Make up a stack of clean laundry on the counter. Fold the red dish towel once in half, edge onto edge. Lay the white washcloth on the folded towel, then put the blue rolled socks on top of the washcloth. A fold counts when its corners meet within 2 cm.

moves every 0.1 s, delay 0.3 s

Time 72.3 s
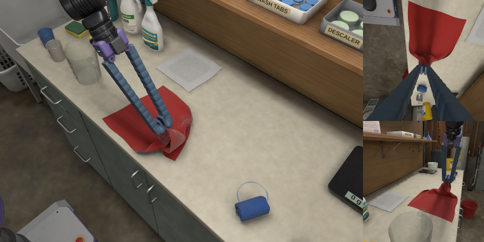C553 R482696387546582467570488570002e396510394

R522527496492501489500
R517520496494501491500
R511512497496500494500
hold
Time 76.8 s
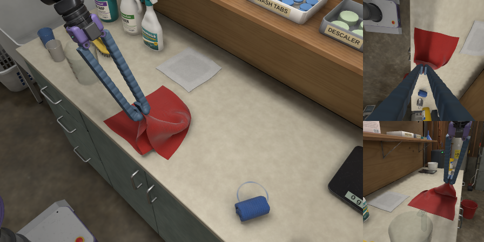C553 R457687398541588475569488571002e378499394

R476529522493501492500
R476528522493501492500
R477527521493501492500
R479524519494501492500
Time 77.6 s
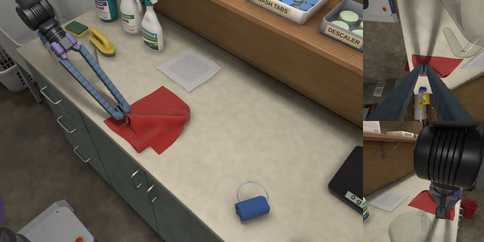C553 R438712417561565455568486572002e364538446

hold
hold
hold
hold
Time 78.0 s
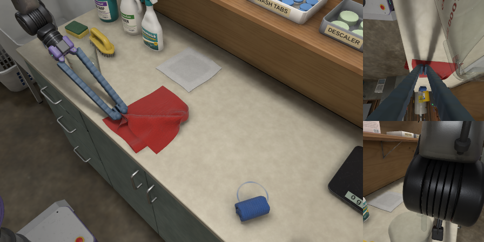C553 R437714418562564455568486572002e363539447

hold
R496498501
R493497502
R492497502
R494498501500501500534
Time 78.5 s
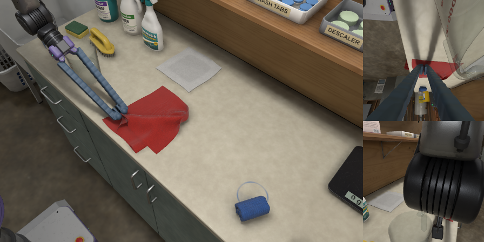C553 R436714418562564455568486572002e363539447

hold
hold
R499498499
R498497500500500500516
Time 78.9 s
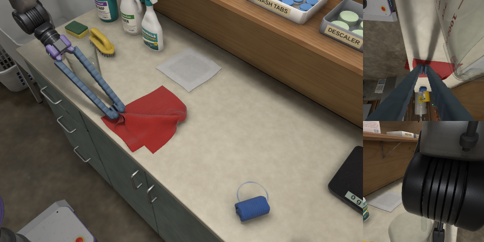C553 R434713420562564454568485572034e361539448

R494494503501499502500
R491489505503500503511
R492482503506503503500
R496478499509506503500
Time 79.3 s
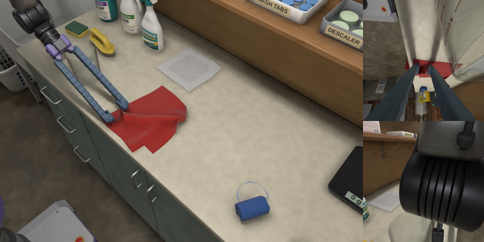C553 R433713420562564454568486572052e360538447

R504473494514511502500
R510469488519517501500
R515473484522520501500
R517483482522521502496
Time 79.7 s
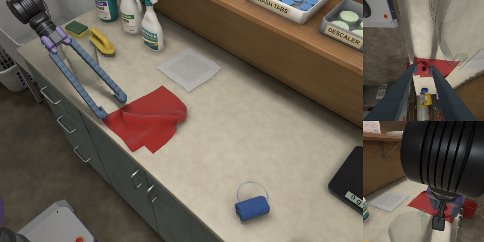C553 R431704420555573460574479563062e361522435

R518493482521520504500
R518499482520519505494
R517502482519518505500
R516502484518516505500
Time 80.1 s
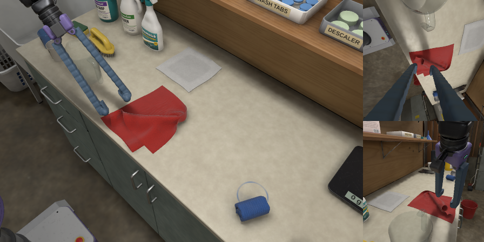C553 R438697414543585469588467533058e371505410

R515502485517515505500
R516502484518515504500
R516502485518514503500
R515502485519514502495
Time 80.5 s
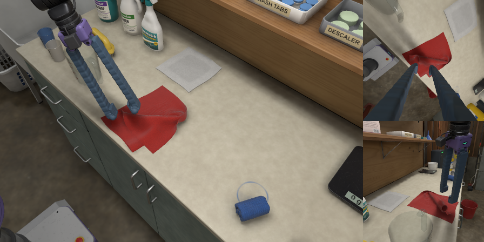C553 R446698407528595488596471496055e382499390

R517502484519514501500
R518501484518514501500
R516501485519514501500
R517500485519515500500
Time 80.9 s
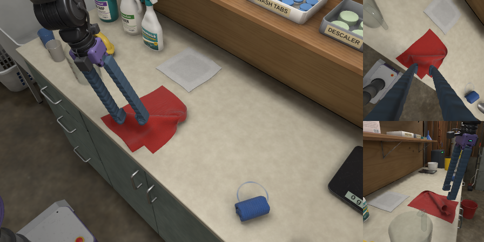C553 R452700401524597507593479471050e392497372

R519500483519516498496
R518501484518517496500
R517501485516517495500
R510500490509511497500
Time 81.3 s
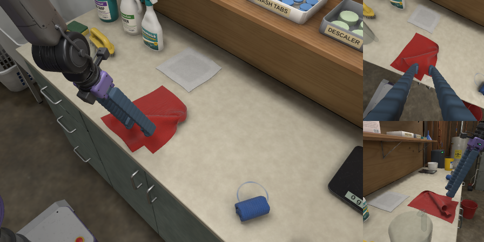C553 R459701395526592529584493447046e403501354

R503499496
hold
hold
hold
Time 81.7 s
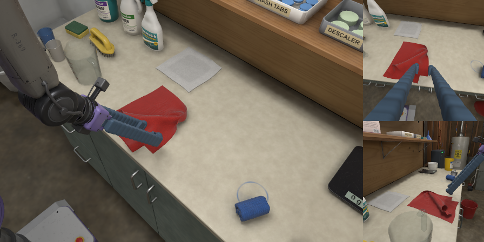C553 R465702390537584540572501431046e411506346

hold
hold
R499499500
hold
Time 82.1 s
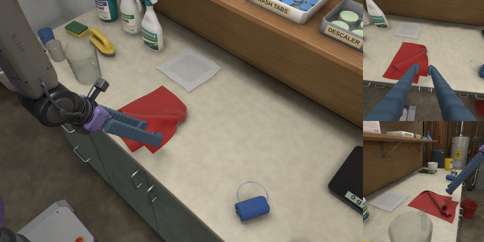C553 R465702390537584539572500431046e410506347

hold
hold
R496506500503500499500
R492514501505500498500
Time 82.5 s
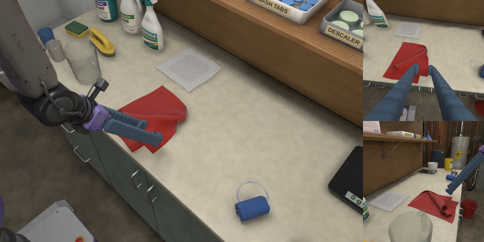C553 R465702390537584539572500431046e410506347

R492518500506500497500
R493517501505500498500
R494516501504500499500
R497515500502500499500
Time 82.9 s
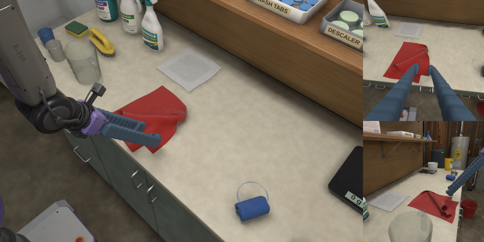C553 R463706390539582543572502431046e419513344

R498512500
R498509500
R499505499
hold
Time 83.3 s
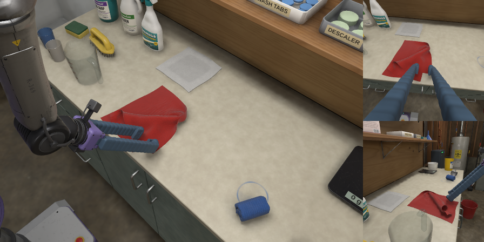C553 R461714391540579546572504431046e427523343

hold
hold
hold
hold
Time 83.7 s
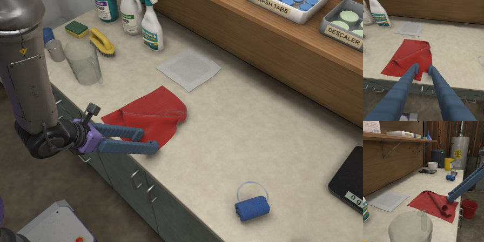C553 R461715391541579546572503431046e428524343

R500503500501500501500
hold
hold
hold
hold
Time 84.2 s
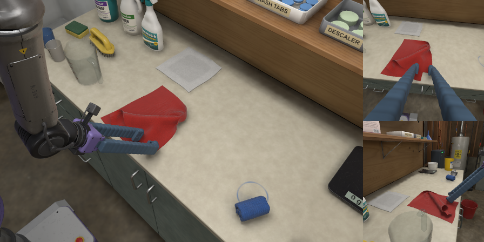C553 R461715391541579546572503431046e428524343

hold
R499498500
R500494501
R502494503501504501500
R502497503500508500500
R501503502
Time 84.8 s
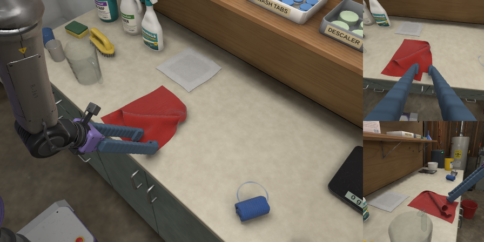C553 R461714391541579546572504430046e427523343

R501506501500502500500
R501503499
hold
hold
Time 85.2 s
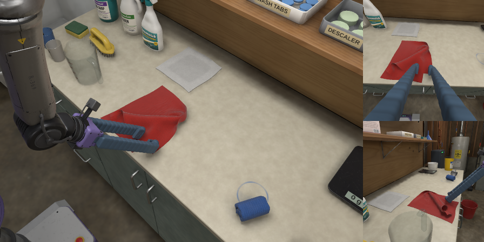C553 R462715392543579543567504426046e427523348

hold
hold
hold
hold
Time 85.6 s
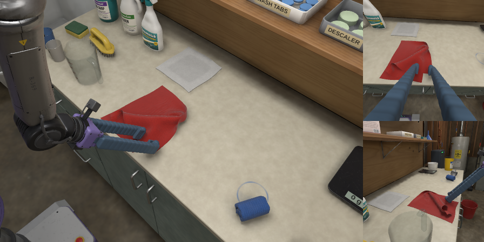C553 R462715392544579543567504426046e428524348

hold
R498501501500500500490
R496501503500500500490
R495501505501500500490
R495501504501500500490
R495501504500500501490
R495501505500500501490
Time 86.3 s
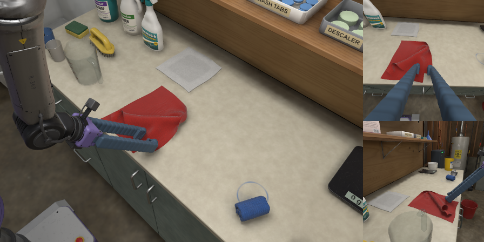C553 R461715393544579543567503425033e428524350

R495501505500500500490
R496502504500499500492
R497502503500499501493
hold
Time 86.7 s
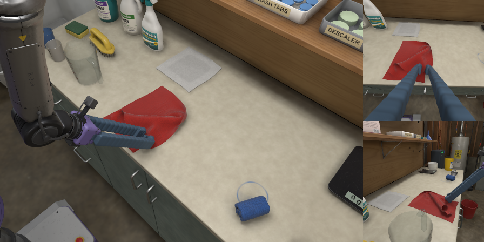C553 R459715395544579543566504425013e427524352

hold
R499502500500500500500
hold
hold
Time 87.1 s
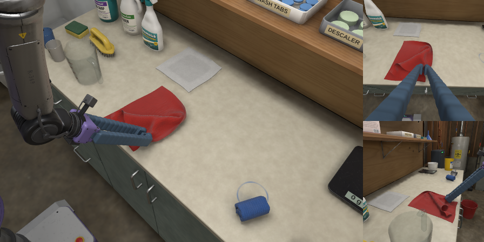C553 R459715395543579543567504426004e427524352

R498494503495497500500
R498486506490493500500
R499482508488492500495
R500482505489493501500
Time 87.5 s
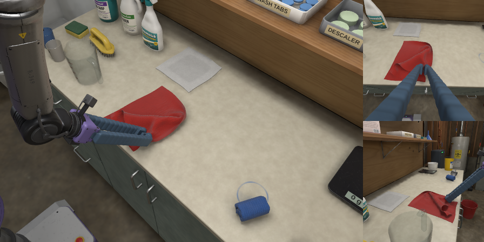C553 R459714396543580542568502427003e425522354

R501489503494496501500
R499495501
hold
hold
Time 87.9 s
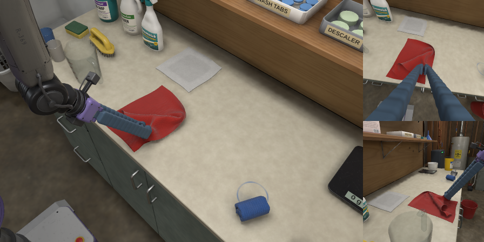C553 R458708398538586534575492434001e411509361

hold
hold
hold
hold
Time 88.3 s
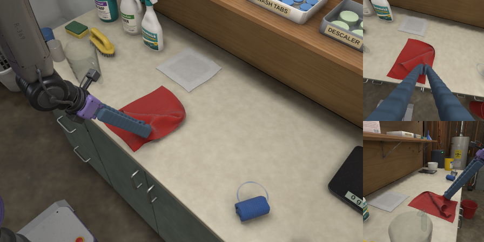C553 R458708398539586534575492434001e411509361

hold
R501498499
R501498499499499500500
hold
R499499500500500500500
hold
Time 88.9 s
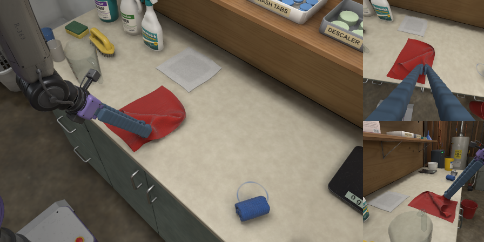C553 R459708398538586534575492435001e411509361

hold
hold
hold
hold
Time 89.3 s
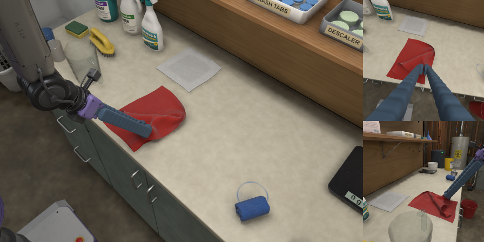C553 R459708398538586534575492434001e411509361

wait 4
R500498500499499500500
R501495506494494502500
R502491513489488505500
R504488517484485506500
R505487517481486504500
R506487515482488501500
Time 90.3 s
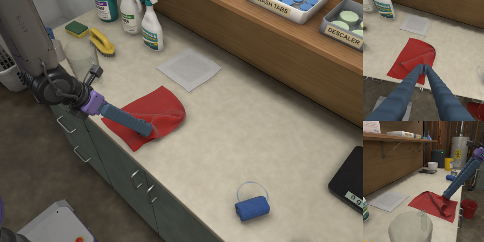C553 R459707401533590530581490442001e406505363

R504488513485490500500
R504488511487491500500
R504489513486489500500
R505487517482487500500
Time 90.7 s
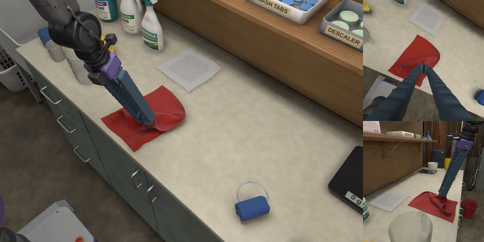C553 R461702408525596511591480462001e396501376

R506486518480486499500
R506487518479486497500
R506487516481486495500
R505487515483487496500
